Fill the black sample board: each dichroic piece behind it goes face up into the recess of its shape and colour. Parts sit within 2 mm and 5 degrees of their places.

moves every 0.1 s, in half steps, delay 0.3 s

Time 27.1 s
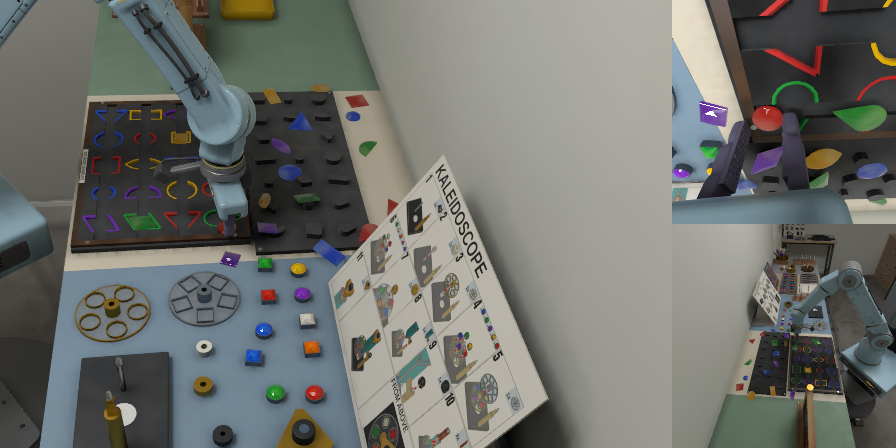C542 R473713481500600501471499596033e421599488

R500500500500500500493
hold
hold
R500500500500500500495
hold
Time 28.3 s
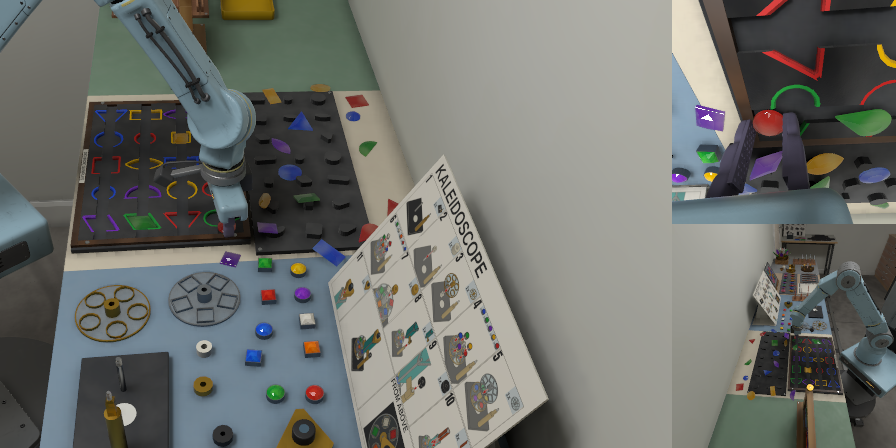C542 R473714481500600501471499596028e422600488

R480482528
R465490550500504502500
R447496573500506502500
R437500585500506500500
R433500592500506500500
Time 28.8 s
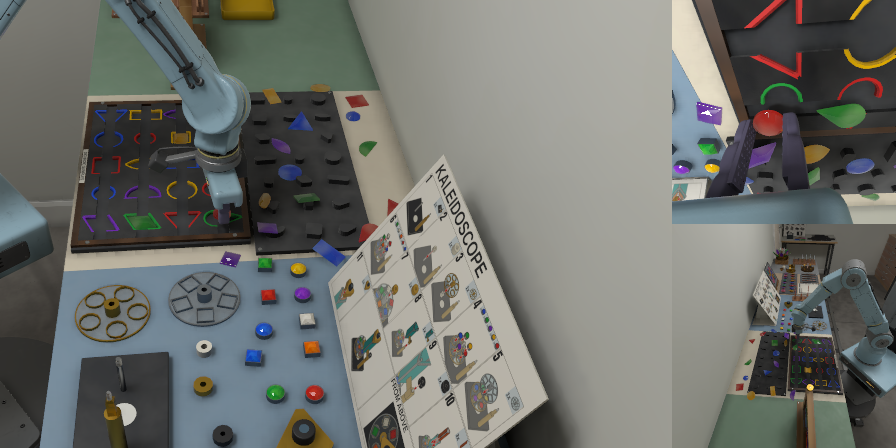C542 R470709485500600501472499596028e418597490

R433500592500506500500
R433500592500508500500
R431500591500508500500
R431504593500506500500
R433508592500506500500
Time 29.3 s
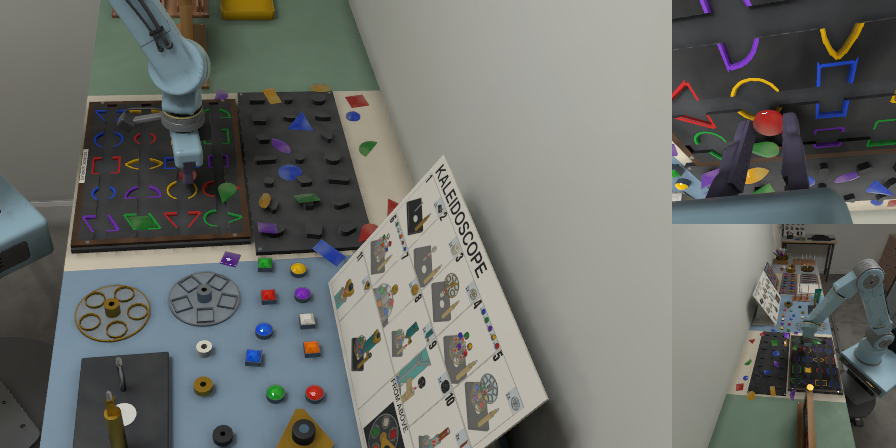C542 R452709509500600500478500598028e408592502

R439510585502506500500
R447512573502506500500
R467510548
R482508527500502500500
R494504509
